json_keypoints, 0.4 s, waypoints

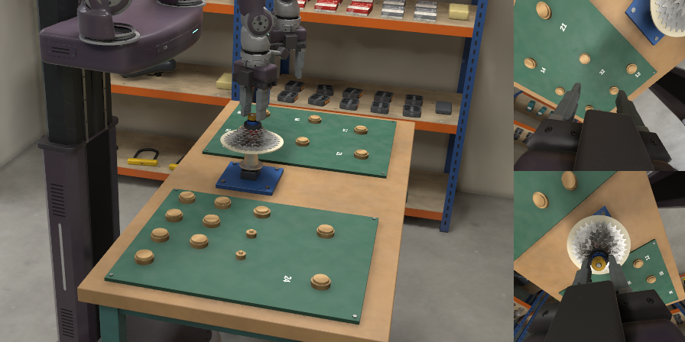R 342 -20 169, 0 0 -100, -95 32 0, 34. L 345 217 197, 1 0 -100, -83 -56 -1, 67. Base. Camera 863 -1600 793, -28 86 -42, 95 32 4
{"right": {"points": [341.6, -19.8, 288.7, 367.9, -28.3, 168.8, 316.4, -11.1, 168.6]}, "left": {"points": [343.9, 217.0, 317.4, 308.8, 192.5, 197.2, 380.8, 241.3, 197.7]}, "base": [0.0, 0.0, 0.000]}

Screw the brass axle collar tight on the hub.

{"right": {"points": [342.1, -20.1, 288.5, 365.1, -5.1, 168.5, 319.6, -34.7, 168.4]}, "left": {"points": [343.5, 217.1, 317.5, 308.4, 192.7, 197.2, 380.4, 241.6, 197.7]}, "base": [0.0, -0.2, 0.000]}
